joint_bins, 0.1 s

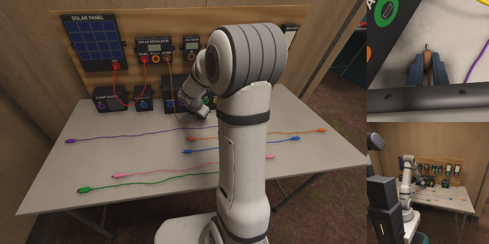R joints -6 19 117 -45 37 95, 576 -42 15, 29 -40 -87, -81 -59 0, 13. Torso joints 274. Base. Head -8 44. Camera 5 139 550, 71 -10 -70, -14 -99 0

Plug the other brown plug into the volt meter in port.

128 127 128 129 129 127 0 128 128 128 128 128 128
